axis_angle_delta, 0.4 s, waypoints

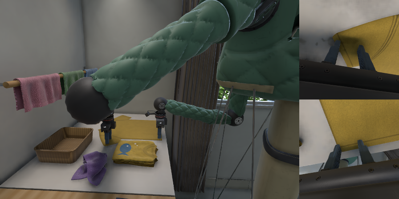R 476 43 26, 0 0 -100, 52 -85 0, 40. L 693 277 25, 0 0 -100, 52 -85 0, 42. Base. Camera 35 839 494, 53 -81 -25, -83 -56 3

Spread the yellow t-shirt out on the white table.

right position: 0.0 0.0 -0.8
left position: -0.1 0.0 -0.8
base: 0.0 0.0 0.0
